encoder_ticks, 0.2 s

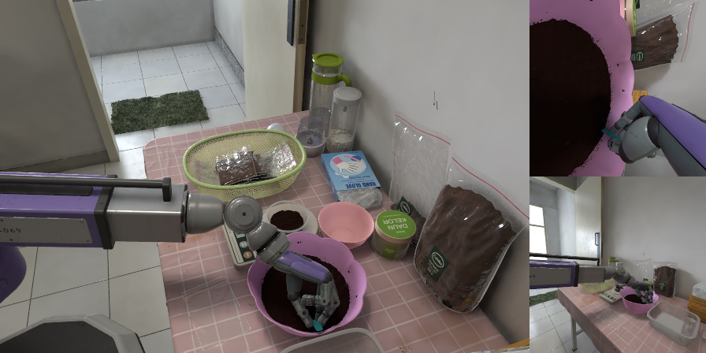R joints 60 84 102 -49 -46 5, 291 -670 68, -59 -40 -70, 54 -84 3, 4, tips 15 39 123, 22 57 122, 4 58 120, -9 31 78, -18 32 70. Torso joints 477. Camera -72 -754 727, 67 34 -66, 45 -89 0
2730,3004,102,1494,1527,2103,4,15,39,123,22,57,122,4,58,120,-9,31,78,-18,32,70,477

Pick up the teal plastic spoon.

2724,3006,100,1453,1521,2112,0,15,49,119,22,53,121,4,54,118,-9,31,77,-18,32,71,477
